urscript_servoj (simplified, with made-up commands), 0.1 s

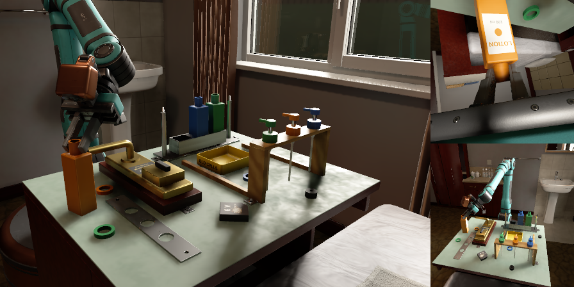R joints 12 -14 127 -61 39 83, 577 -235 142, 47 -66 -59, 82 58 0, 23. Camera 1263 -512 386, -68 65 -33, 69 73 1
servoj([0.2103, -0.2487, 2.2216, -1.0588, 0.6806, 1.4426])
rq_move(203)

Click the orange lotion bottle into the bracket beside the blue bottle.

servoj([0.2044, -0.2681, 2.2103, -1.0216, 0.6803, 1.3848])
rq_move(255)
